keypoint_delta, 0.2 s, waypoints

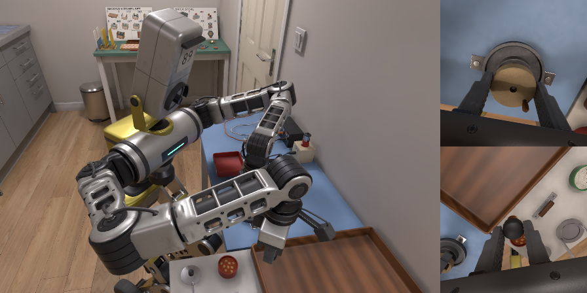R 124 504 326, 0 100 0, -41 0 -91, 27. L 116 607 568, 0 100 0, 19 0 -98, 55. Base. Camera 663, 2 58 81, 100 -3 0

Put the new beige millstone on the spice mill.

R500500500497500494502500505 L500510500499500506501500494 B500500500
